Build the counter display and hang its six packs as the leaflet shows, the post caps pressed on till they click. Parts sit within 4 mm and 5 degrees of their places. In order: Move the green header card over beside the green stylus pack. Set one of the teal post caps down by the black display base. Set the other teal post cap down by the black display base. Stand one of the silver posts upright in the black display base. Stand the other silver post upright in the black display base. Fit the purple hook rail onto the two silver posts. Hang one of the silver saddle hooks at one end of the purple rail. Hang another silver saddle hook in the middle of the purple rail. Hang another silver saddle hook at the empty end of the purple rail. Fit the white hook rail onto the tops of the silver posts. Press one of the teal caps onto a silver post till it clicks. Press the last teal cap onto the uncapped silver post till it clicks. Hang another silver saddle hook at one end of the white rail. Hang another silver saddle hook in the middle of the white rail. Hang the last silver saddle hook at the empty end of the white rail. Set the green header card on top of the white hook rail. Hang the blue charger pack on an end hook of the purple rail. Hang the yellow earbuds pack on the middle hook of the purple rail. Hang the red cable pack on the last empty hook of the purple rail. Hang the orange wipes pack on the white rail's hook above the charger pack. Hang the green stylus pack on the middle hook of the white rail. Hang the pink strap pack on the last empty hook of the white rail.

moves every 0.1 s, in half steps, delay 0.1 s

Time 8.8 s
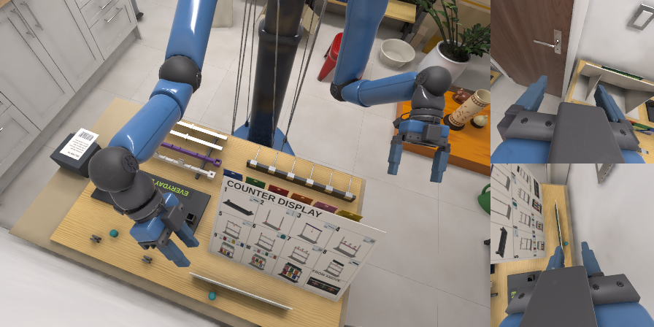C562 R478647274547577456473465410036e466623376 L609644319485551415402500517094e596671420

hold
hold
hold
hold
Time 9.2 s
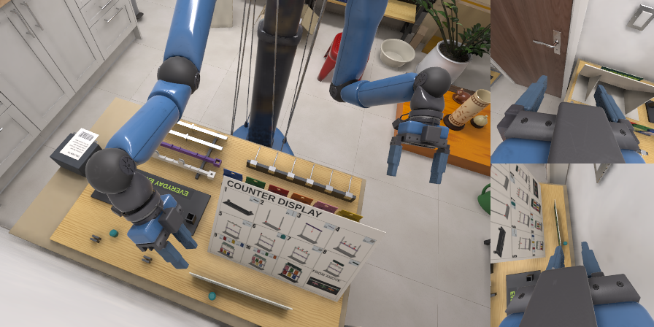C562 R478647273547577456473465410036e466623375 L609643318485550415402500517094e595671419

hold
hold
hold
R500508500e500508500 L500508500e500508500
